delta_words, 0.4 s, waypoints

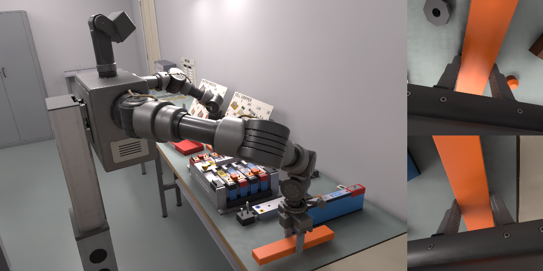R 231 694 812, 0 100 -1, 37 0 -93, 45. L 30 721 1603, 0 100 0, -93 0 -37, 45. Base. Camera 726, -3 36 93, 100 8 0

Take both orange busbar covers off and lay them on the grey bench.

R down 28 away 3 tipaway 0 close 15 L down 1 near 1 tipaway 0 close 15 B500500500
